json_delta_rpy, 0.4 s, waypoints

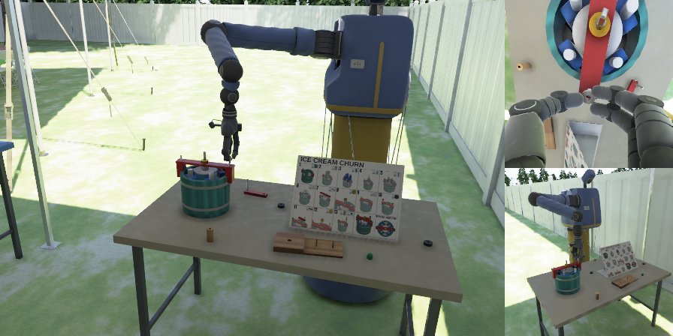R 729 -523 245, -1 -1 -100, -100 -7 1, 10, tips 0 -20 159, 15 13 160, -15 13 160. Base. Camera 2317 -8 822, -91 -24 -35, -26 97 1

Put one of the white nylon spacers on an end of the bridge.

{"arm": {"position": {"x": -0.7, "y": -0.4, "z": -11.9}, "rotation": {"roll": 0.0, "pitch": -0.2, "yaw": 0.0}, "grip": 0.04, "thumb": {"thumb_x": 0.0, "thumb_y": 2.7, "thumb_z": -1.3}, "index": {"index_x": 0.0, "index_y": -2.7, "index_z": -1.4}, "middle": {"middle_x": 0.0, "middle_y": -1.3, "middle_z": -0.5}}}
